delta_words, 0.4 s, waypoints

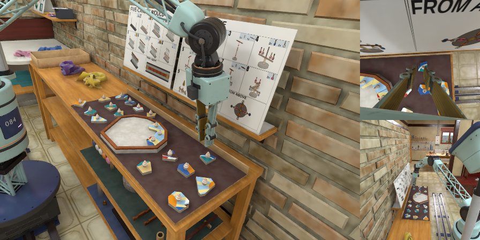R 119 420 657, 12 99 8, 48 2 -87, 27. Base. Camera 522, 3 48 88, 100 -7 0

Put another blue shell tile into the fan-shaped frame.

R right 13 down 19 near 10 ccw 9 tipright 1 B500500500
